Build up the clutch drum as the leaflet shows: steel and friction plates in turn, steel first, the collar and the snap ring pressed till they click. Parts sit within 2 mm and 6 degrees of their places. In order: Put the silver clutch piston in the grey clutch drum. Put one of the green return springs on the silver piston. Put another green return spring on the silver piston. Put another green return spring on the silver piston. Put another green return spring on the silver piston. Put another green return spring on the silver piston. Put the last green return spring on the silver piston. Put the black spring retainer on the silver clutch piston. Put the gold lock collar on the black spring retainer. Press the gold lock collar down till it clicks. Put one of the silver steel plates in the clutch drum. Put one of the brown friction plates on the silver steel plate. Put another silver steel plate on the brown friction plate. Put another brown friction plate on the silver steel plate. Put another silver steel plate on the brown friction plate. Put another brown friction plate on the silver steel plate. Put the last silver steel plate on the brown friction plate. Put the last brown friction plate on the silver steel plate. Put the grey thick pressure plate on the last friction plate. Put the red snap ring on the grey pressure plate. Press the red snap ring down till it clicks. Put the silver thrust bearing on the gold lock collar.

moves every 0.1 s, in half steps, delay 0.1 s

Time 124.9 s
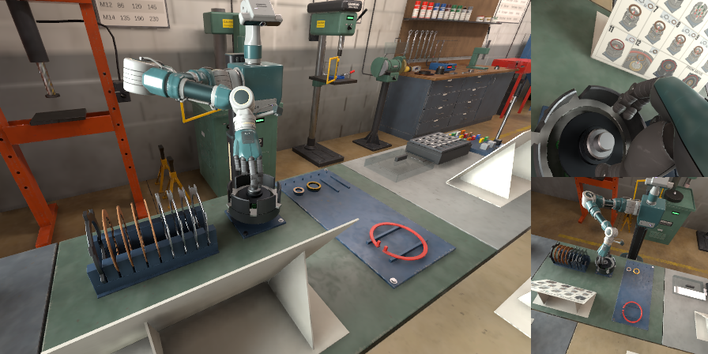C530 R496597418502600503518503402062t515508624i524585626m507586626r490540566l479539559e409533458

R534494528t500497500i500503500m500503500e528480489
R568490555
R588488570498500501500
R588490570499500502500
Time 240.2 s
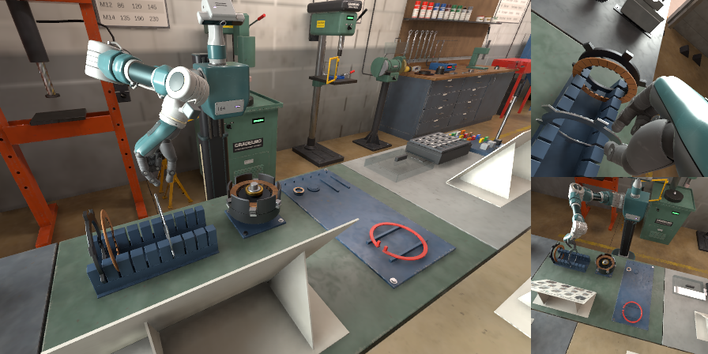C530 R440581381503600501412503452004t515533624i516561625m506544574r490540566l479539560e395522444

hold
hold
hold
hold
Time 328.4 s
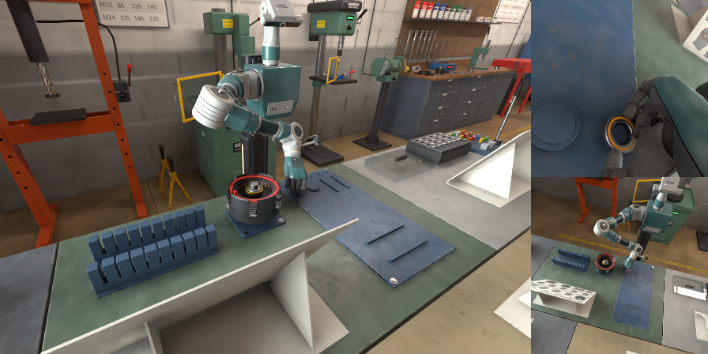C530 R534633452500600500518500402022t516521606i517572608m506543568r491540561l479540555e465550438

hold
R501494502m500500497r500501497l500501498
R501476502
R498450501
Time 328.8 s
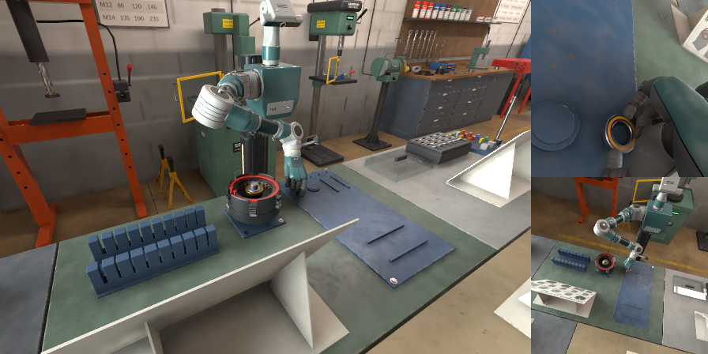C530 R534631452500600500518500402022t517521606i517572608m506543565r491541558l479541553e465549438

R490426494i501491497m500501498r499501499l500501498
R479412485
R471406476e431440522
R466408472m500501499r500501499
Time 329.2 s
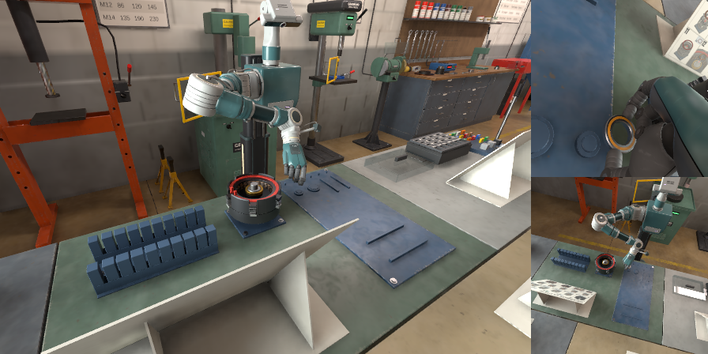C530 R530615449500600500518500402022t517521606i517572608m506544563r490541557l478542551e455539440

R457420464
R445438454
R432458443
R423474433500500500500
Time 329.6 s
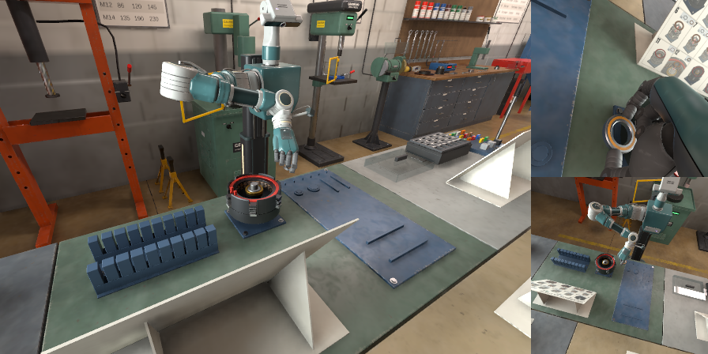C530 R519601439500600500518500402023t517521606i517572608m506545563r490542556l478542551e435535448

R415488429
R413496428
R412500426
R418500430
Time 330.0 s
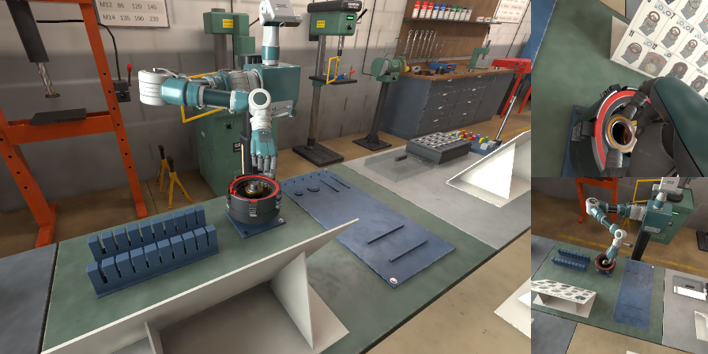C530 R500600422500600500518500402023t517521606i517572608m506545563r490542556l478542551e415543461

R448498458
R480498487
hold
hold
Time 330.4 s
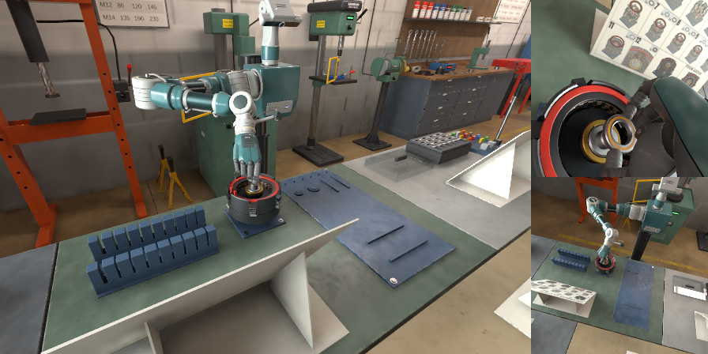C530 R495600418500600500518500402023t517521606i517572608m506545563r490542556l478542551e410546466

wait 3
R501498504
hold
hold
R499508504501500498500
R499520504503500495500
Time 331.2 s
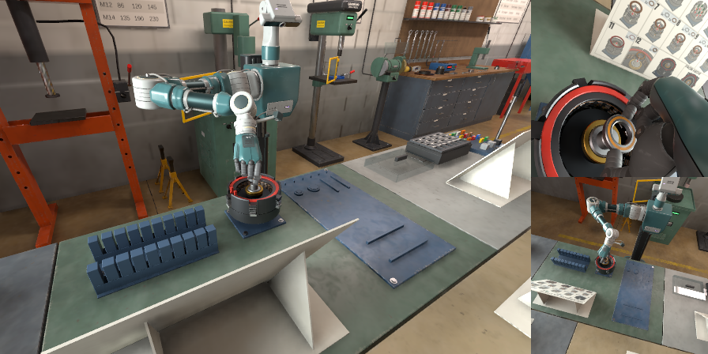C530 R495600418500600500518500402023t517521606i517572608m506545563r490542556l478542551e410546466

R499528502
R501528502
R501526502
R501522504
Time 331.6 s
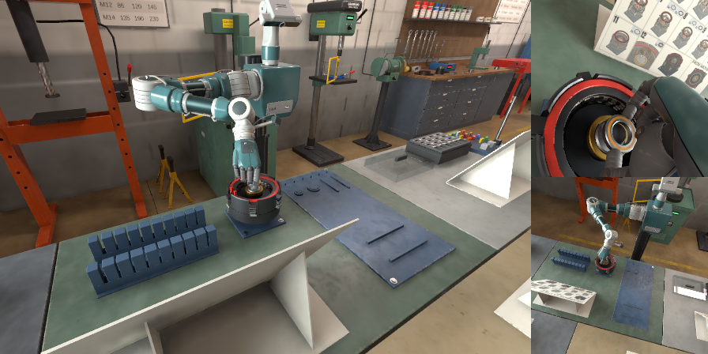C530 R495606418502600501518501402023t517521606i517572608m506545563r490542556l478542551e410548466

R501512504
R501504504
hold
hold
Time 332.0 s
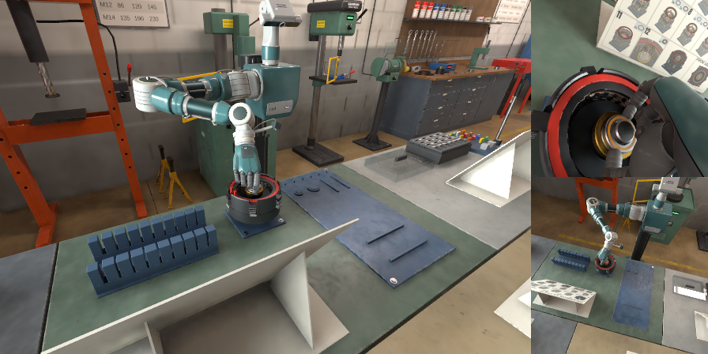C530 R495608418502600501518501402023t517521606i517572607m506545563r490542556l478542551e410548466

Rt500504499i501495499
Rt500500499i500499500
Rt500499500i500501500
Rt500498500i500502500
Rt499497500
Rt498497500i499503500
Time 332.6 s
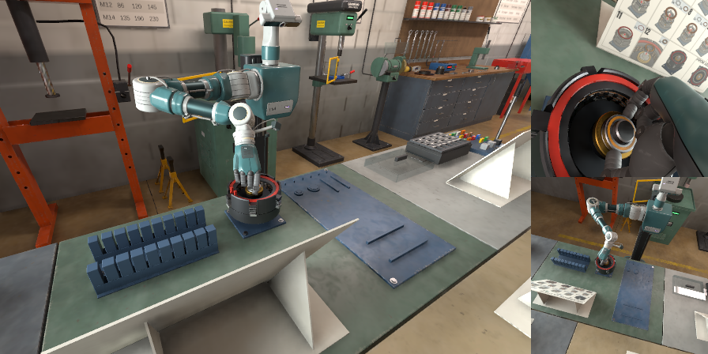C530 R495608418502600501518501402026t517519606i517574607m506545563r490542556l478542551e410548466

Rt499495502i499506502m500499504r500500503l500499503
Ri498507503m500498507r500499504
Ri499507503m500498507r500497505l501498506
Rm500500507r500499505
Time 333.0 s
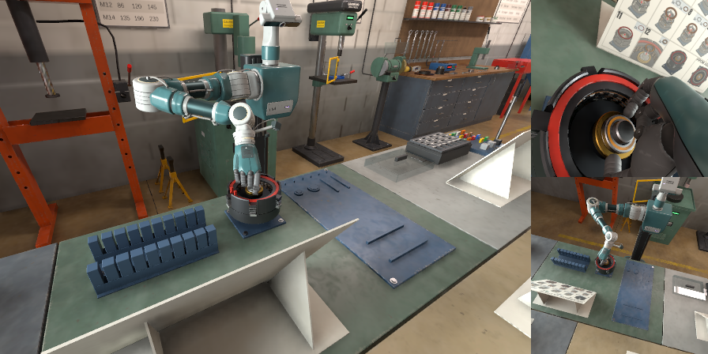C530 R495608418502600501518501402030t516514608i516577608m506543568r490541559l478541554e410548466

Ri499507502m500500505r500499504l500500503
Rr500501503l500500502
R502490499i500502500r500500502l500500502
R503468503i501497499m500500502r500500502
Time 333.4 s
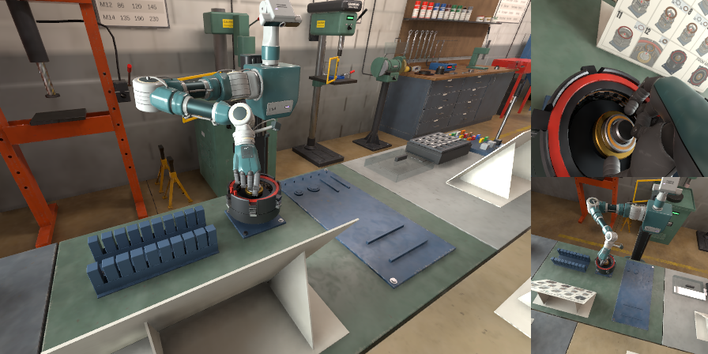C530 R495608418502600501518501402034t516514608i515584610m506543573r490540564l478540558e410548466

R501448504
R501436504i500497500e496488507
R501426504i500498500e497484505
R503416503e499484502
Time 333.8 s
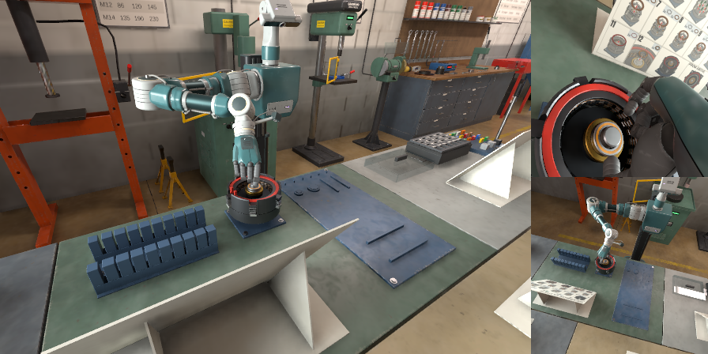C530 R495596418502600501518501402032t516514608i516580609m506543575r490540566l479540559e410545467

R501432504502500499500e501490502
R501464504e499494502
hold
hold
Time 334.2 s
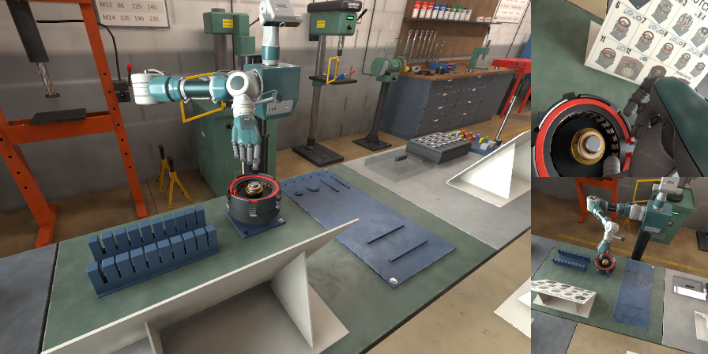C530 R495587418502600502518501402032t516514608i516579609m506543575r490540566l479540559e410544467

hold
hold
hold
hold
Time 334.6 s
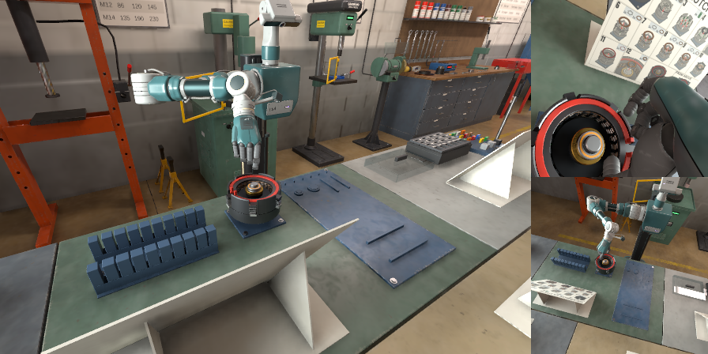C530 R495587418502600502518501402032t516514608i516579609m506543575r490540566l479540559e410544467

hold
hold
hold
hold
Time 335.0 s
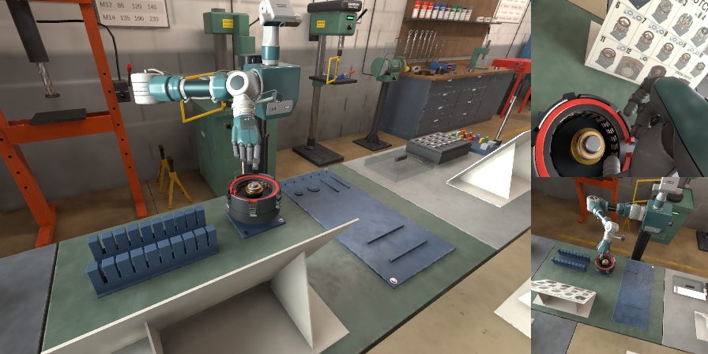C530 R495587418502600502518501402032t516514608i516579609m506543575r490540566l479540559e410544467

done
